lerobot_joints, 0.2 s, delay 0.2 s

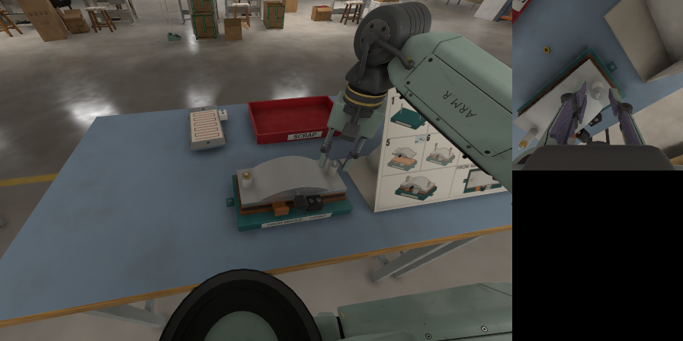R joints 101 106 -63 114 -63 106 -122, 520 -252 964, 0 0 -100, -61 -79 0, 38. Torso joints 557. Base. Head -10 48. Camera 234 -14 1285, 66 -12 -74, -17 -98 0
{"j1.pos": 101.5, "j2.pos": 106.3, "j3.pos": -63.0, "j4.pos": 113.7, "j5.pos": -63.1, "j6.pos": 106.5, "j7.pos": -122.0, "grip.pos": 32, "t1.pos": 556.8, "forward.pos": 0.0, "left.pos": 0.0, "turn_left.pos": 0.0, "pan.pos": -9.9, "tilt.pos": 47.9}

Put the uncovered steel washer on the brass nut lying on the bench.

{"j1.pos": 101.5, "j2.pos": 106.1, "j3.pos": -63.1, "j4.pos": 113.8, "j5.pos": -63.2, "j6.pos": 106.4, "j7.pos": -122.0, "grip.pos": 12, "t1.pos": 556.8, "forward.pos": -0.1, "left.pos": 0.1, "turn_left.pos": 0.0, "pan.pos": -9.9, "tilt.pos": 47.9}
